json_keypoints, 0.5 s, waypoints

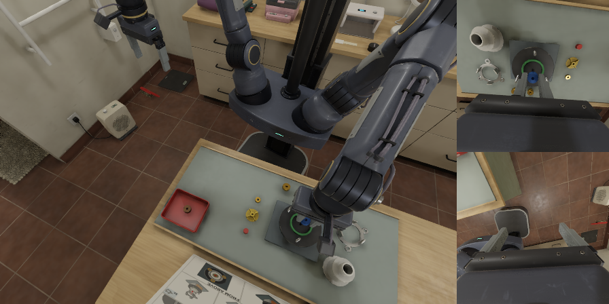R 381 -337 280, 0 0 -100, 0 -100 0, 110. L 505 268 127, 0 0 -100, 19 -98 0, 22. Base. Camera 722 190 662, -43 -32 -84, -57 82 -2
{"right": {"points": [380.9, -336.6, 400.4, 380.8, -271.5, 280.5, 380.6, -401.5, 280.4]}, "left": {"points": [504.8, 268.0, 247.5, 508.9, 246.8, 127.5, 500.8, 288.5, 127.4]}, "base": [0.0, 0.0, 0.000]}

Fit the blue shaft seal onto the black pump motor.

{"right": {"points": [380.8, -337.6, 400.1, 380.8, -272.6, 280.2, 380.6, -402.6, 280.1]}, "left": {"points": [504.7, 266.7, 245.7, 508.4, 247.6, 125.7, 501.1, 285.3, 125.6]}, "base": [0.0, 0.0, -0.001]}
